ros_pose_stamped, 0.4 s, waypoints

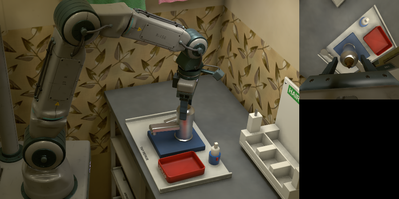R 470 144 976, -1 0 -100, -31 -95 0, 70. Camera 268 -1086 1853, 6 82 -56, 100 -5 3
pose: {position: {x: 0.4700, y: 0.1439, z: 0.9765}, orientation: {x: -0.988, y: 0.155, z: 0.005, w: 0.000}}
gripper: {position: 0.0702}

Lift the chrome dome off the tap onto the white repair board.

pose: {position: {x: 0.4702, y: 0.1440, z: 0.9699}, orientation: {x: -0.988, y: 0.152, z: 0.003, w: 0.003}}
